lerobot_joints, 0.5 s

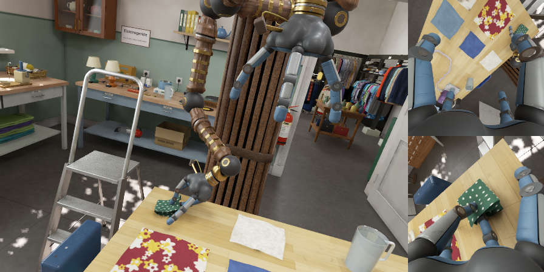R joints -89 -6 42 80 -32 -99 -57, 433 -157 892, 18 -64 -74, -20 71 -67, 0, tips 0 -8 182, 115 0 177, 0 10 184, -115 0 178. L joints -57 87 85 102 -88 -96 45, 682 146 1428, 0 0 -100, 0 -100 0, 195, tips 0 110 179, 110 0 179, 0 -110 179, -110 0 179. Torso joints 715. Camera 1272 141 1524, -91 -25 -34, -32 93 17
{"right_j1.pos": -89.2, "right_j2.pos": -5.8, "right_j3.pos": 41.7, "right_j4.pos": 80.2, "right_j5.pos": -31.7, "right_j6.pos": -98.7, "right_j7.pos": -57.3, "right_grip.pos": 0, "right_thumb_x.pos": 0.0, "right_thumb_y.pos": -8.2, "right_thumb_z.pos": 181.7, "right_index_x.pos": 115.3, "right_index_y.pos": 0.0, "right_index_z.pos": 177.2, "right_middle_x.pos": 0.1, "right_middle_y.pos": 10.3, "right_middle_z.pos": 183.6, "right_ring_x.pos": -115.0, "right_ring_y.pos": 0.0, "right_ring_z.pos": 177.5, "left_j1.pos": -57.3, "left_j2.pos": 86.9, "left_j3.pos": 84.6, "left_j4.pos": 102.4, "left_j5.pos": -88.1, "left_j6.pos": -95.8, "left_j7.pos": 45.2, "left_grip.pos": 100, "left_thumb_x.pos": 0.0, "left_thumb_y.pos": 109.7, "left_thumb_z.pos": 178.9, "left_index_x.pos": 109.8, "left_index_y.pos": 0.0, "left_index_z.pos": 178.8, "left_middle_x.pos": 0.0, "left_middle_y.pos": -109.8, "left_middle_z.pos": 178.8, "left_ring_x.pos": -109.8, "left_ring_y.pos": 0.0, "left_ring_z.pos": 178.8, "t1.pos": 714.7}

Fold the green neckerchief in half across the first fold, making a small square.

{"right_j1.pos": -89.1, "right_j2.pos": -5.9, "right_j3.pos": 41.8, "right_j4.pos": 80.2, "right_j5.pos": -31.7, "right_j6.pos": -98.5, "right_j7.pos": -57.4, "right_grip.pos": 0, "right_thumb_x.pos": 0.0, "right_thumb_y.pos": 8.4, "right_thumb_z.pos": 172.5, "right_index_x.pos": 115.2, "right_index_y.pos": 0.0, "right_index_z.pos": 177.3, "right_middle_x.pos": 0.1, "right_middle_y.pos": -14.0, "right_middle_z.pos": 170.2, "right_ring_x.pos": -114.9, "right_ring_y.pos": 0.0, "right_ring_z.pos": 177.6, "left_j1.pos": -57.3, "left_j2.pos": 86.9, "left_j3.pos": 84.6, "left_j4.pos": 102.3, "left_j5.pos": -88.1, "left_j6.pos": -95.8, "left_j7.pos": 45.2, "left_grip.pos": 100, "left_thumb_x.pos": 0.0, "left_thumb_y.pos": 109.7, "left_thumb_z.pos": 178.9, "left_index_x.pos": 109.8, "left_index_y.pos": 0.0, "left_index_z.pos": 178.8, "left_middle_x.pos": 0.0, "left_middle_y.pos": -109.8, "left_middle_z.pos": 178.8, "left_ring_x.pos": -109.8, "left_ring_y.pos": 0.0, "left_ring_z.pos": 178.8, "t1.pos": 714.7}
